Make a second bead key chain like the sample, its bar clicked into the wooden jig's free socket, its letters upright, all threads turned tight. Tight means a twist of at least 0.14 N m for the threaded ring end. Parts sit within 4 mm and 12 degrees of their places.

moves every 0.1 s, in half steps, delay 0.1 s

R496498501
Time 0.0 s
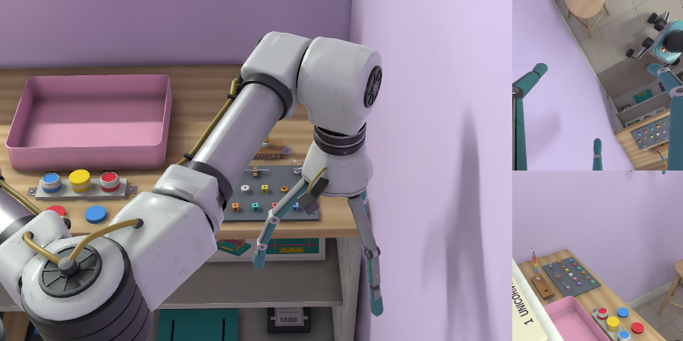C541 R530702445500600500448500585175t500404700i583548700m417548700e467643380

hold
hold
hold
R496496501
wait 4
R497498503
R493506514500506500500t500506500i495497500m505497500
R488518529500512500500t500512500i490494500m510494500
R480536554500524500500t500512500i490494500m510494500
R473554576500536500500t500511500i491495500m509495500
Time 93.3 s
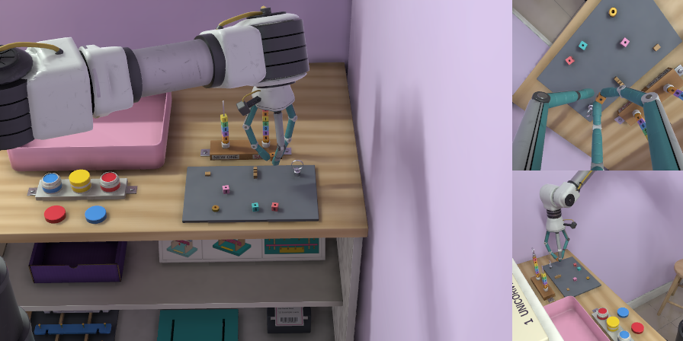C541 R510779592500600500474500596014t500487699i512506699m488505699e509661511

R379406568500486500500e469456559
R405418585498490500500
R433434603
R460458598
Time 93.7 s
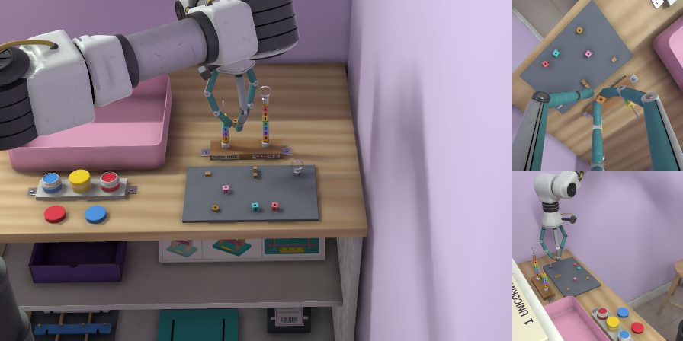C541 R492765603501600500466500594014t500487699i512506699m488505699e505654520

R476478582
R486494549
R493496523
hold
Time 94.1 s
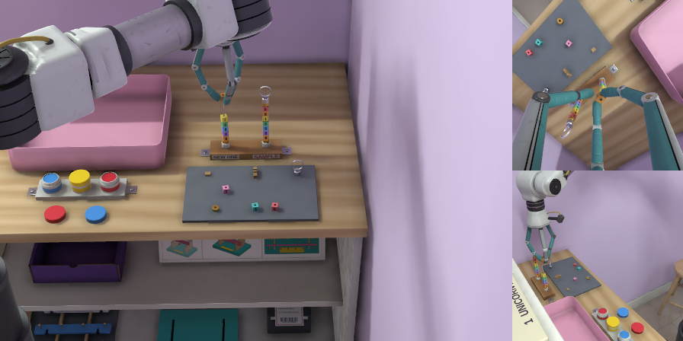C541 R487760617500600499465501594014t500487699i512506699m488505699e496655531

hold
hold
hold
R498500500502498500500
R498502500502496500500
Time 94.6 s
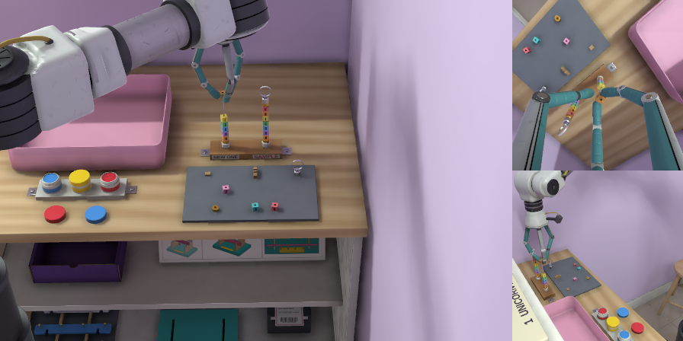C541 R487760618500600499465501594014t500487699i512506699m488505699e495655532

R498504502502494500500
R496504502
R496506502500494500500
R496508500
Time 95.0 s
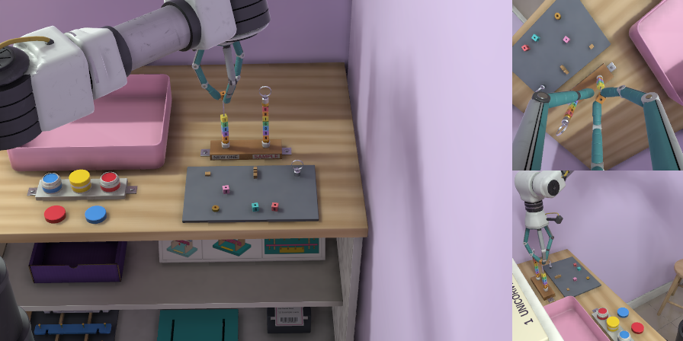C541 R487761618500600500463500593014t500487699i512506699m488505699e496656531

R496512500500496500500
R496518500
R496534500
R498548500e487530509
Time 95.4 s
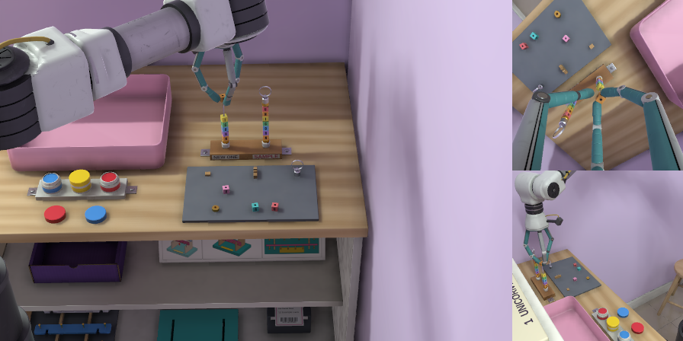C541 R487763618500600500461500592014t500487699i512506699m488505699e495657532

R498554500e485532510
R498550500
R498532500
hold
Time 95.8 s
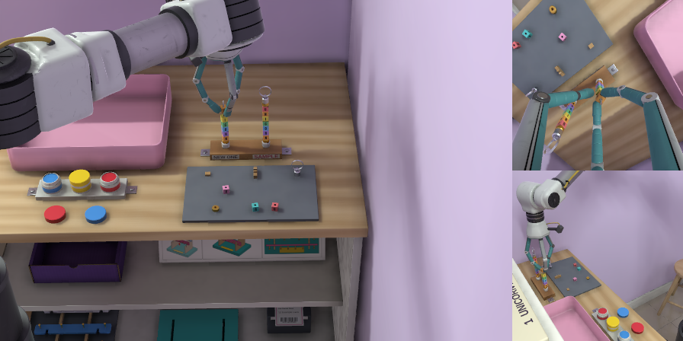C541 R487771618500600500461500592014t500487699i512506699m488505699e493661533

hold
hold
Rm502500500
R496500500t500497500i501502500m499502500
Rt500490500i508505500m492506500
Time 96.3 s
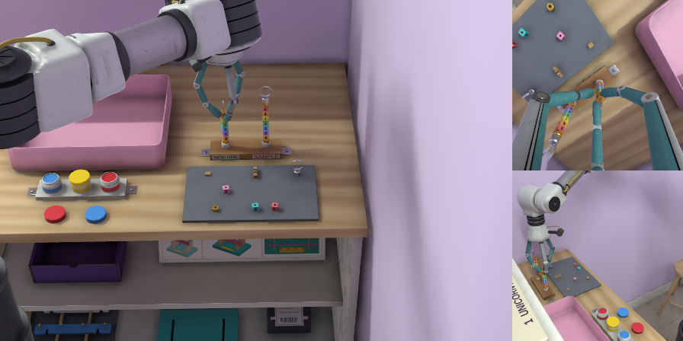C541 R487773618500600500461500592014t500487699i512506699m488506699e493663533

Rt500486500i513508500m487508500
Rt500488500m489507500
hold
hold
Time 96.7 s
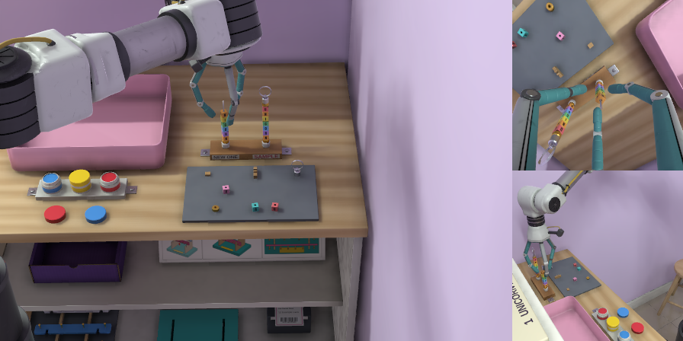C541 R487773618500600500461500592043t500472699i524514699m476514699e493663533

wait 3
R498496498
R498480496
R501466488
R510472465500494500500
R518496436498484500500
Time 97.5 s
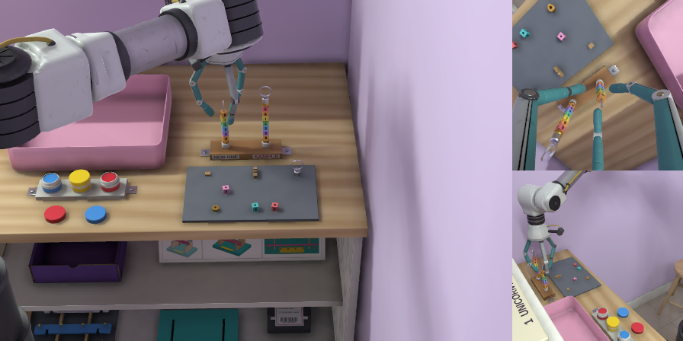C541 R487771618500600501461500592045t500471699i525514699m475514699e494662533

R525536412498474500500e550502437
R528566403500464500500e548516435
R537578396500460500500
R547572391500460500500
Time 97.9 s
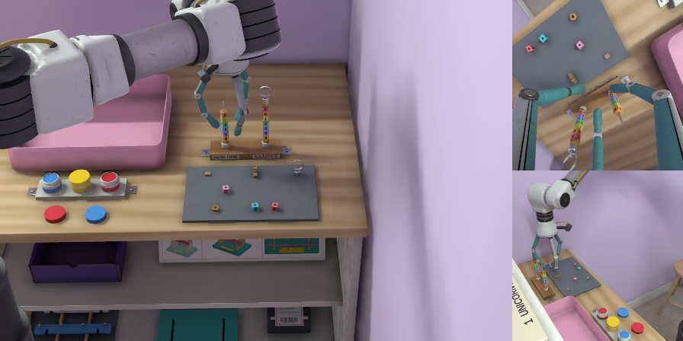C541 R491774607500600500451500587045t500471699i525514699m475514699e501661524

R566558387500462500500
R578546384500464500500e549510409
R584538389500466500500e542504414
R581534397500472500500
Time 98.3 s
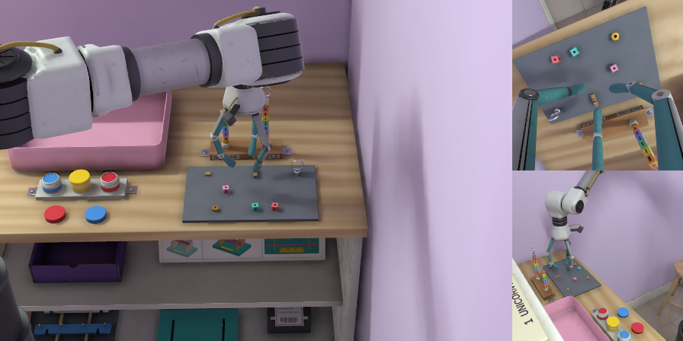C541 R500785589500600500434500575045t500471699i525514699m475514699e509664511

R564530417500480500500
R546526437
R524518465
R510508483
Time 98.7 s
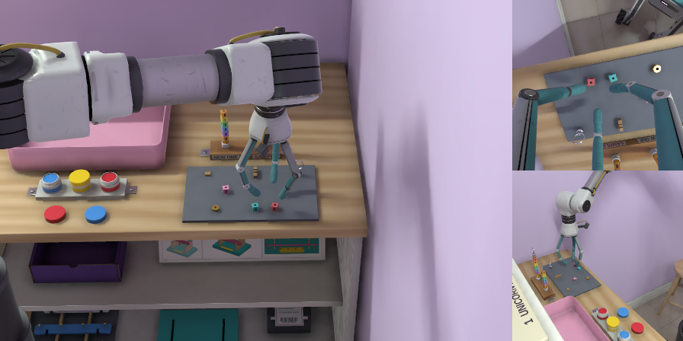C541 R512790575500600501425499566045t500471699i525514699m475514699e514664499

hold
hold
hold
R498506500t500502500i498499500m502499500
R498516500t500507500i493496500m506496500
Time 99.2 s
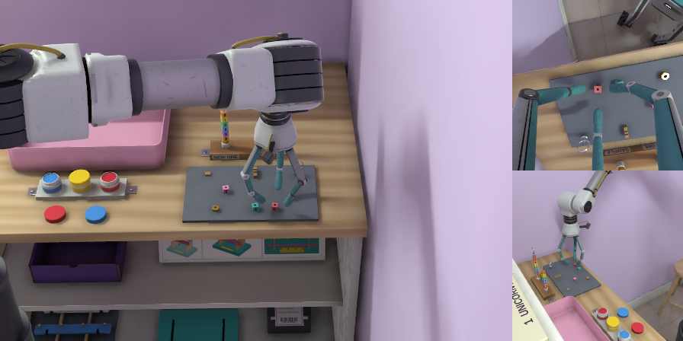C541 R513792573500600500424500565045t500471699i525514699m475514699e514665498

R496524500t500511500i490495500m510494500
R496524500t500511500i490495500m509494500
R496520500t500501500i499499500m501500500
R498512500t500501500i498498500m502499500
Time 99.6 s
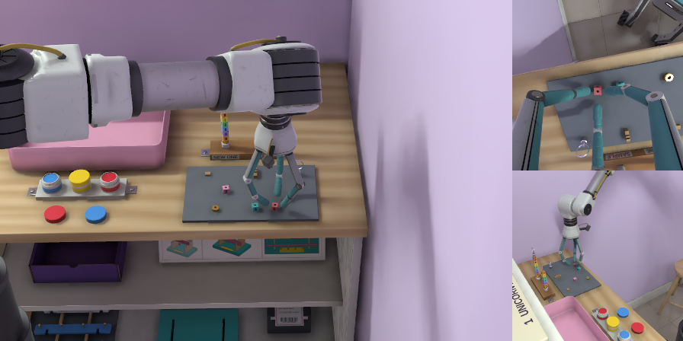C541 R513795573500600500424500565024t500482699i516509699m484509699e514667499

Rt500502500
Ri496498500m504498500
Rt500504500m503498500
Rt500501500
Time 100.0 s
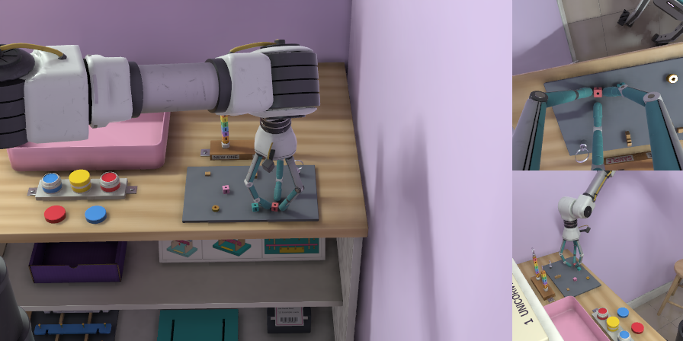C541 R513797573500600500424500565019t500484699i514508699m486508699e513668499

Rt500501500i498499500m502499500
Ri499499500m501500500
R496496500t500502500i498499500m502499500
R494480503500498500500i498499499
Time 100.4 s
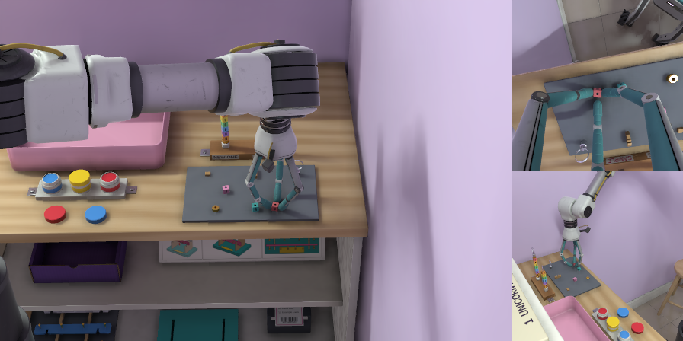C541 R513797573500600500424500565015t500485699i512507699m489507699e513668499

R490462513500494500500
R475438537500484500500t500502499i498498499m501499499e499468524
R460424566500474500500e488462547
R445414588498466500500
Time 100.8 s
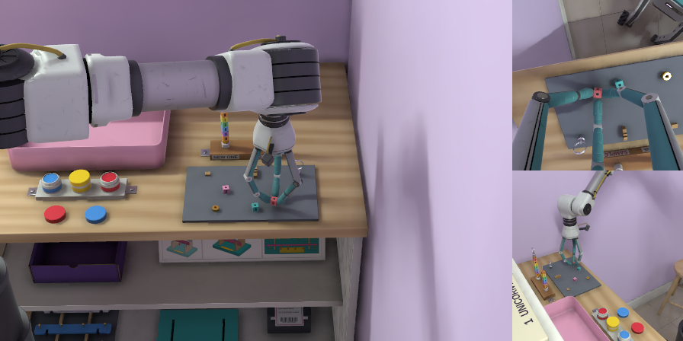C541 R512792575500600501422499563013t500486699i511507699m490506699e514666499

R437408603498460500500i498497500
R435406607498458498500
R433404609500456500500
R432402611500456500500e456466579
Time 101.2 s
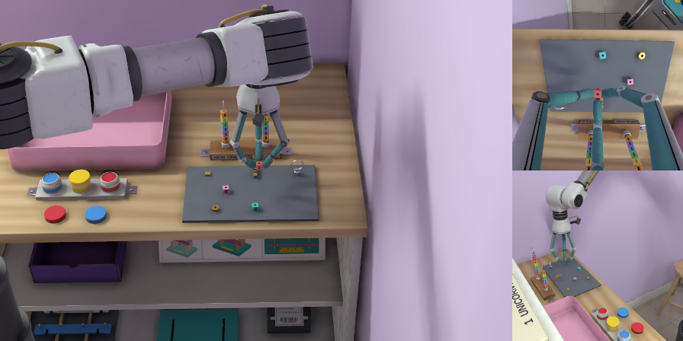C541 R504779590500600500411500546012t500486699i511507700m491505698e510660510

R432406611500458500500e450468581
R430418611500462500500e439472589
R433434609500470500500
R440458594500480500500
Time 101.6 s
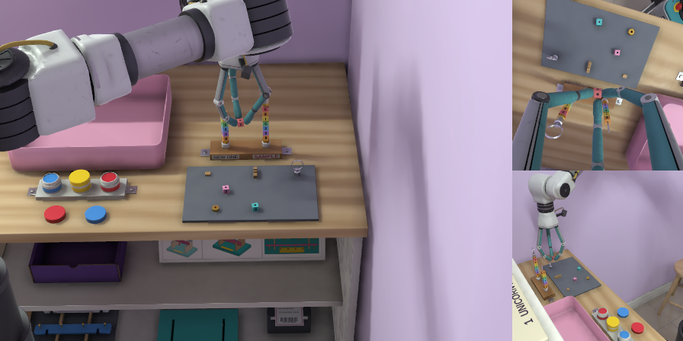C541 R494765607500600500403500525012t500486699i511507700m491505698e502655523

R453480573
R470494545
hold
R493498507502500498500
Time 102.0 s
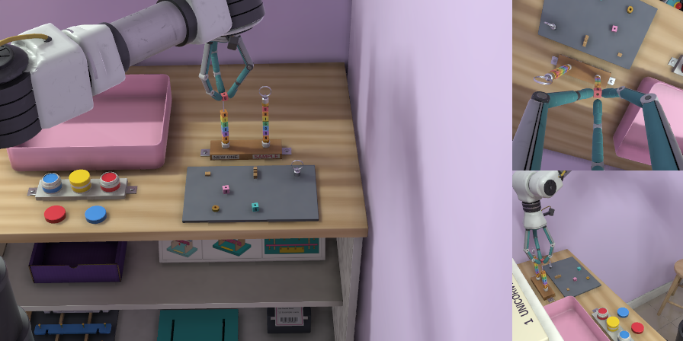C541 R486760620500600499401500516012t500486699i511507700m491505698e493655534

R496498500
hold
hold
R496500500500498500500
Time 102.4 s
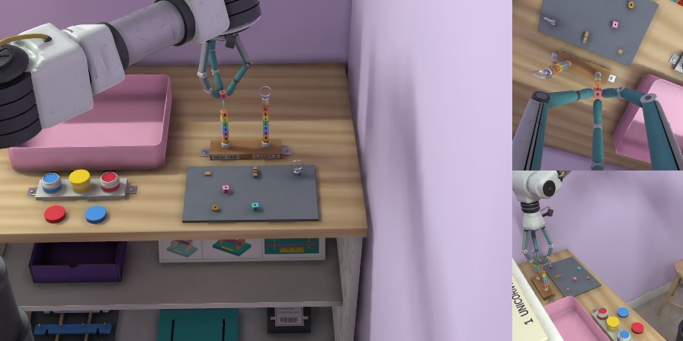C541 R485760621500600500401500516012t500486699i511507700m491505698e493655535

R498500500500496502500
R496502498
R496502498498496504500
R496502498498494504500
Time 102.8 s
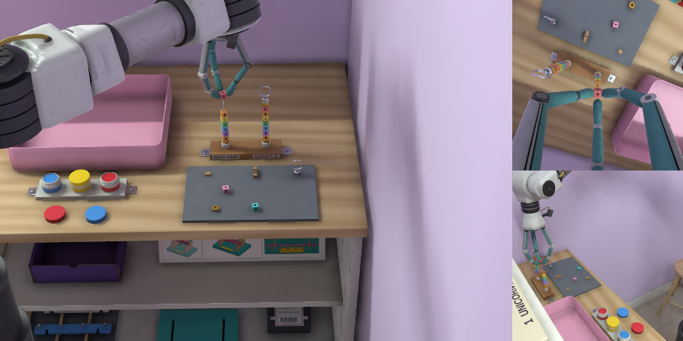C541 R485760621499600500401499515012t500486699i511507700m491505698e493655535

R498502500
R498506500498494502500
R498510500
R496520500
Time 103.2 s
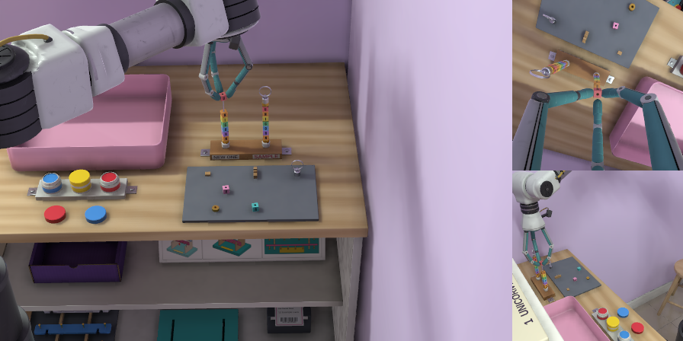C541 R485761621498600499401498512012t500486699i511507700m491505698e492656535

R498528500
R498538498
R498542498
R496532500
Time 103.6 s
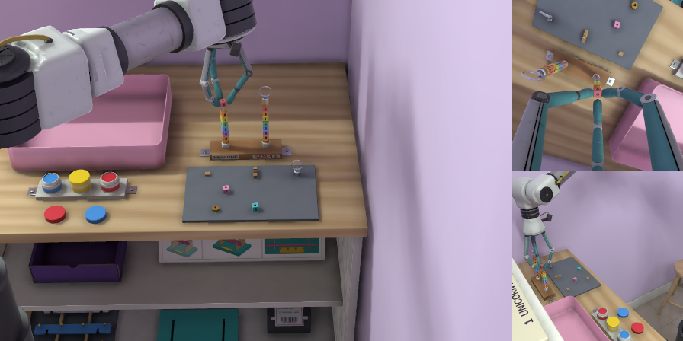C541 R485766621497600498401498511012t500486699i511507700m491505698e491660536

R496516500
hold
hold
Rt500501500i499498499
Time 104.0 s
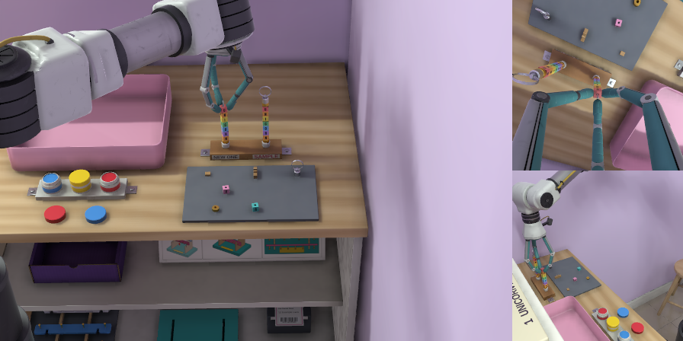C541 R485769621497600498401498511012t500486699i511507700m491505698e490662536

R498500500i500499500
Rt500499500i501500500e496496503
Rt500499500i501501500m499501500
Rt500498500i502501500m498501500
Rt500497500i502501500m497502500
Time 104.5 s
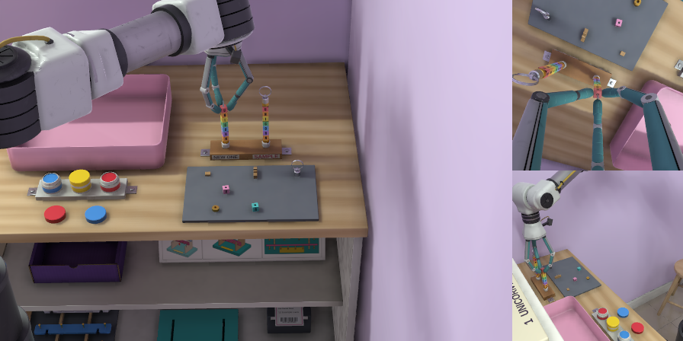C541 R485770621497600498401498511013t500485699i511508700m491505698e490662537

R496498500t500494500i506503500m494504500
Rt500489500i511506500m489506501
Rt500490500i511506500m488506501
Rm492505501
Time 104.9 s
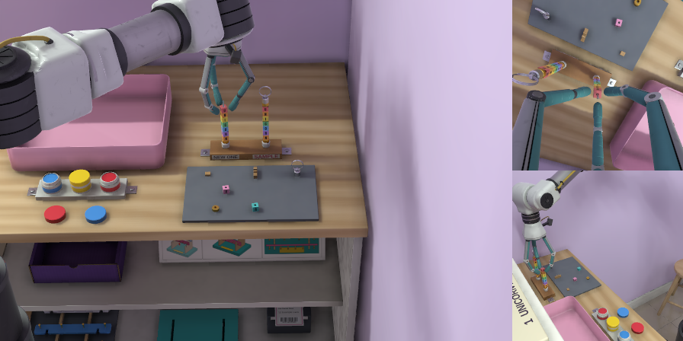C541 R485770621497600498401498511023t500481699i515510700m486508698e490661537

Ri503501500
hold
Rm499500500
hold
R496494498
R495478493502500498500
R490464485503502494500
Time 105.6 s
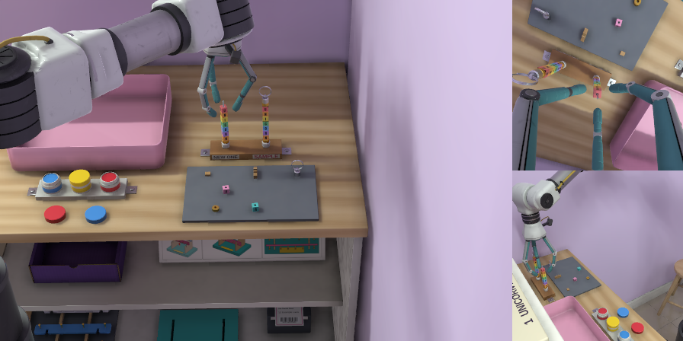C541 R485770621497600498401498511044t500472699i525514700m476514699e490661537

R482474451503508494500
R476500415502518496500
R480538379502530498500e570490422
R490562362500538500500
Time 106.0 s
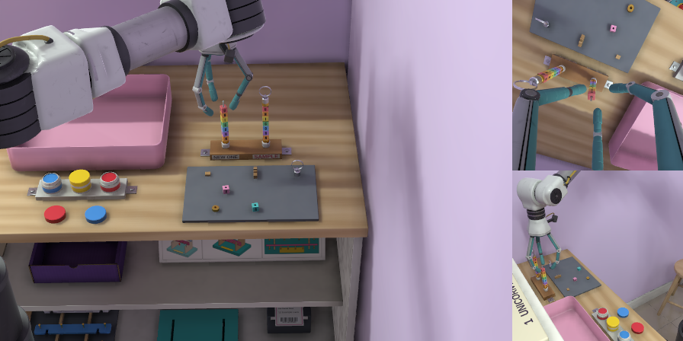C541 R483767616500600500401500515044t500472699i525514700m476514699e495657532

R495578354500542500500
R497586353500540502500
R497588355500538502500
R497582361500534502500e543536412
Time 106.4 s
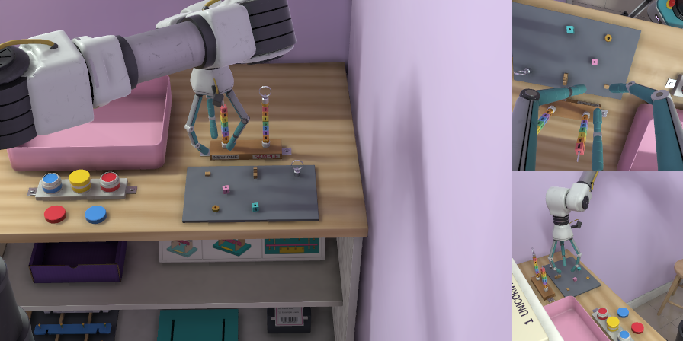C541 R483778594501600500406500535044t500472699i525514700m476514699e506659517

R496570383498524500500
R494552413500514500500
R494532447
hold
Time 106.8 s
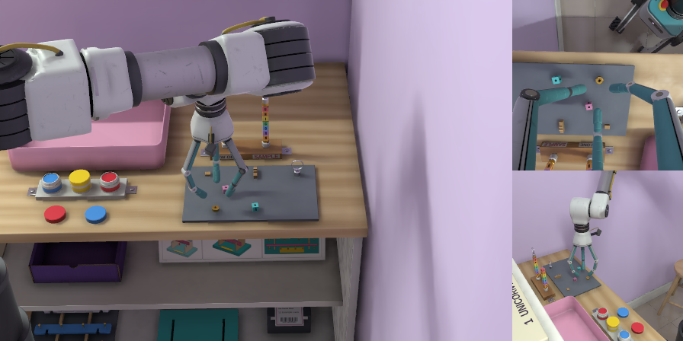C541 R483790574500600500413500549044t500472699i525514700m476514699e512664505

hold
hold
R496498500
hold
